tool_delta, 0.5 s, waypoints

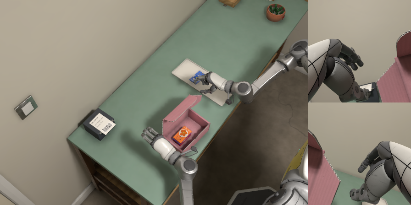R 193 1323 971, -62 76 20, -55 -60 58, 26, tips 14 21 134, 16 80 135, 7 47 80, -11 44 71. L -41 1310 692, -47 55 69, 59 78 -21, 54, tips 13 -16 134, 25 -86 136, 6 -86 135, -11 -86 131. Base. Camera 1500, -2 83 55, 100 3 0

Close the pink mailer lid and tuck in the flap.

R509511511501497481501t500499500i500500499m501500499r500500500 L511491513503500518501t500500500i500501500m500500500r500500500 B500500500
